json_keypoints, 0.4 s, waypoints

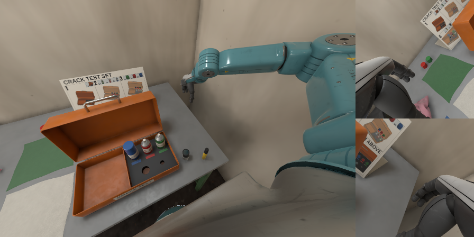R 529 -286 1042, 0 0 -100, 99 -12 0, 66, tips 15 6 124, 21 87 126, 4 88 125. L 426 583 1193, 0 0 -100, -97 26 0, 96, tips 15 12 123, 21 -106 124, 4 -106 125. Base. Head -26 49. Camera 124 -35 1406, 60 -29 -75, -43 -90 0
{"right": {"points": [529.1, -286.5, 1162.3, 486.5, -280.9, 1042.2, 572.3, -291.3, 1042.4], "thumb": [14.8, 5.9, 124.3], "index": [21.5, 87.2, 125.5], "middle": [3.9, 87.5, 125.4]}, "left": {"points": [426.2, 582.2, 1312.9, 369.7, 597.6, 1193.2, 481.8, 567.6, 1192.7], "thumb": [15.2, 12.0, 123.1], "index": [21.2, -105.7, 124.2], "middle": [4.1, -106.2, 125.3]}, "base": [0.0, 0.0, 0.000], "head": [-0.450, 0.848]}

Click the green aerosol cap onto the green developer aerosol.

{"right": {"points": [529.1, -285.8, 1162.5, 486.3, -280.3, 1042.5, 572.5, -290.8, 1042.6], "thumb": [14.7, 6.1, 124.3], "index": [21.5, 86.9, 125.5], "middle": [3.9, 87.7, 125.5]}, "left": {"points": [425.8, 582.7, 1312.8, 369.5, 598.1, 1193.0, 481.5, 568.1, 1192.6]}, "base": [-11.7, 91.2, -0.227]}
